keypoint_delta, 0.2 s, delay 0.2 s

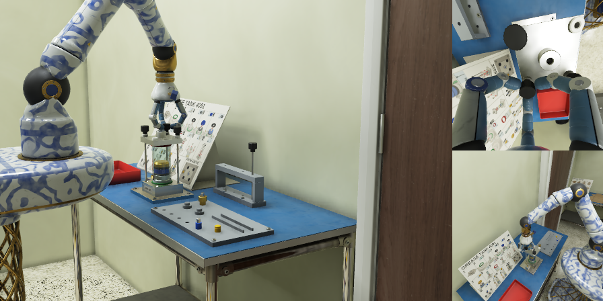R -189 281 1851, 0 100 0, -99 0 13, 25, tips 0 -20 132, 18 11 132, -18 11 132. Base. Camera 472, 0 19 98, 100 0 0

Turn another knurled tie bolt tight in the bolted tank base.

R500500500480501497520500504t500503498i494497497m506496497 B500500500
